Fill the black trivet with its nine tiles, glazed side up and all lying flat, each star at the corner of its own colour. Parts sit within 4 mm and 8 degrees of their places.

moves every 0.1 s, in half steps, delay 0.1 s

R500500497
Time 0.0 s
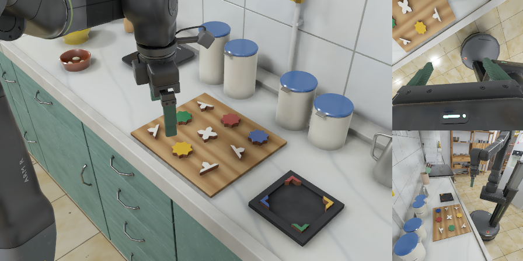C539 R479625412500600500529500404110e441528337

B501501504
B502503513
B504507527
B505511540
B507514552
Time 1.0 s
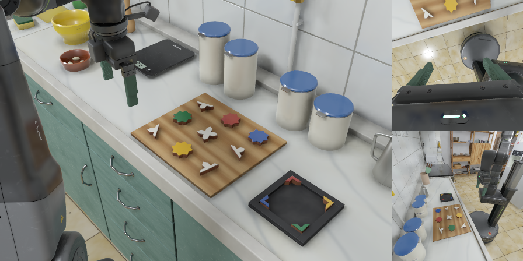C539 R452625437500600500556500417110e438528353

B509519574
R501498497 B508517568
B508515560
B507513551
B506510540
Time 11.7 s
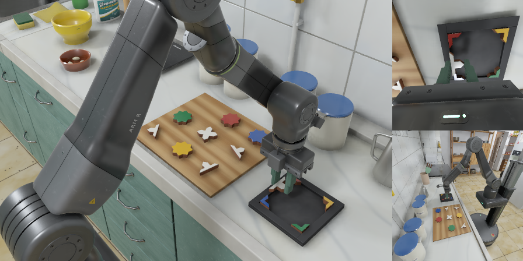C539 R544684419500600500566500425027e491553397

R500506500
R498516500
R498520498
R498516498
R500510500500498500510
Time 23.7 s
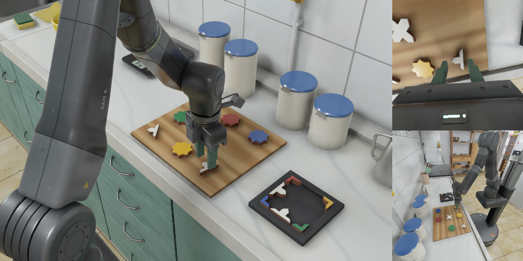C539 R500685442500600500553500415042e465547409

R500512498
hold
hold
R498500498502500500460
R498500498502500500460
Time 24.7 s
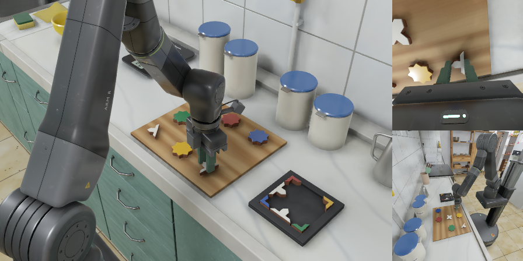C539 R501688442500600500553500415027e466549411

hold
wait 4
R500480498
R504464496
R520458484500498498500
R541466469500496500500
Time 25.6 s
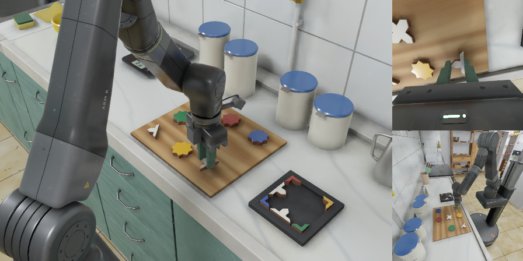C539 R501683441500600500553500415027e465547409

R565476454500494500500
R584486442500494500500
R592492437500492500500
R592496437500492498500
R590500438500492498500
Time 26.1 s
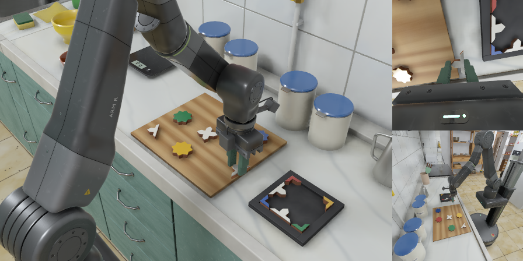C539 R521679428499600500558501419027e474545400

R590500438500492498500
R590498438500492500500
R590498438500492500500
R590502438500492498500
R586506440498494498500
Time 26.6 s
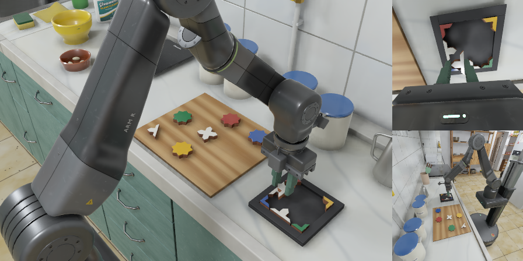C539 R546679412499600501564501423027e488549392

R569510450498494498500
R548514464
R524514481
R508514495
R500508500
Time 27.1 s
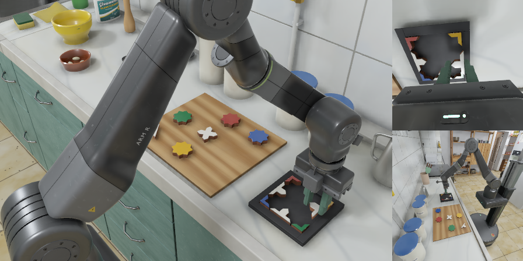C539 R560683402500600500567500426027e499554387

hold
hold
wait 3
R496498502
hold
hold
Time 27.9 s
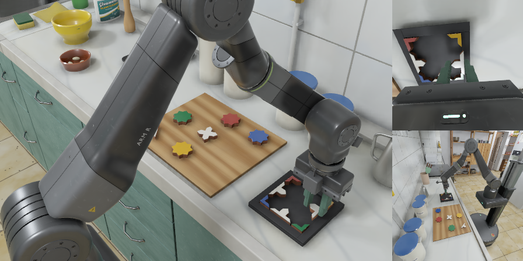C539 R560683402500600500567500425027e500555388

hold
R498504500500498500500
R498512500
R498518500
R498520498
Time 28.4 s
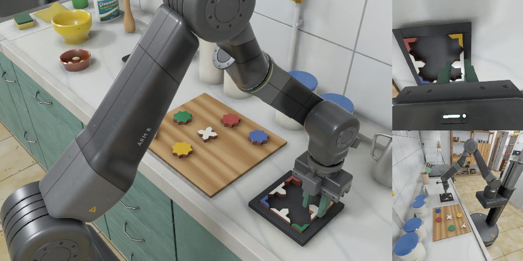C539 R559685402500600500567500426027e500556388

R498516498
R498510498502500500510
R498504500
R498500500500500500500
hold
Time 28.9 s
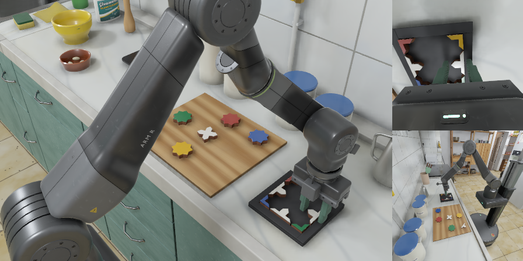C539 R559689402500600500567500426037e502558389

hold
hold
R498482498
R494464503
R477454515500496500500
R457456533500490500505
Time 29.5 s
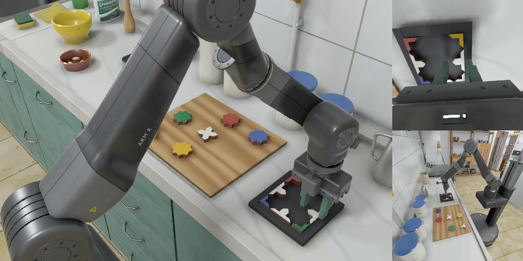C539 R559684403500600500568500426037e500556388

R433466552500486500500
R417478564500484500500
R409490569500482500500
R409496571500482500500
R409498569500482500500
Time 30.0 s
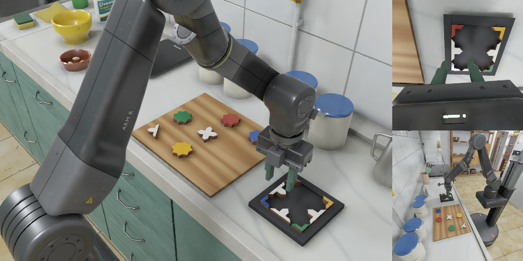C539 R539678418500600500577500437042e486548393

R409498569500480500500
R409500569500480502500
R411500568502482502500
R411498568502482502500
R409498569502482500500
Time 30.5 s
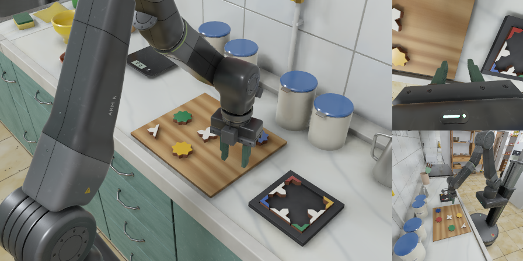C539 R515678437500600500587500451042e472546402

R409498569500482500500
R411500568500482500500
R411500568500482502500
R411498568502480502500
R411498568502480502500
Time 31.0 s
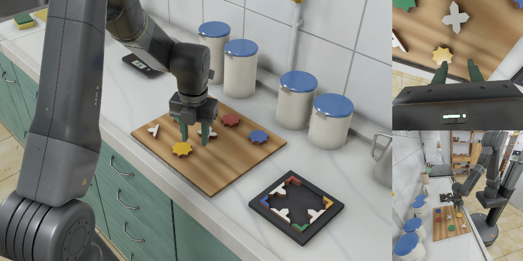C539 R491678456500600500594500466042e458546410

R411500566500482500500
R411502568500482500500
R413506566500482502500
R430510554502486502500
R450514538502490502500
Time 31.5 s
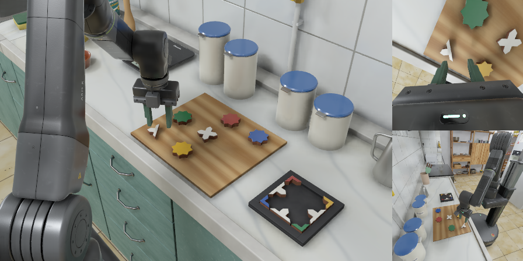C539 R468679474500600499599500483042e445549418

R474508519
R492504503500498500500
hold
hold
hold
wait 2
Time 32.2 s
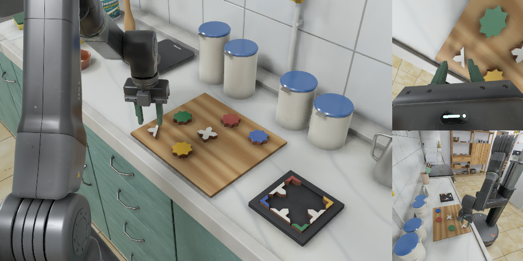C539 R463681478500600500599500486042e442552422

R502496496
hold
R502498496
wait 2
R500518500
R502536500
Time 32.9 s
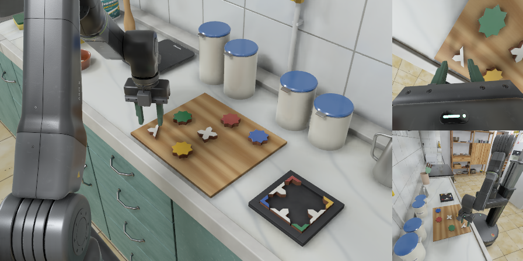C539 R463681478500600500599500486042e442551421

R502534500
R502522498
R500510498
R500506498
hold
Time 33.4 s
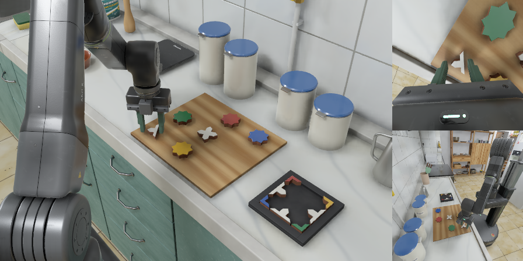C539 R464688478500600500599500486042e442556426

hold
R500498496500500500460
R500498496500500500460
R500498498500500500460
R500498498502500500468
R500498498
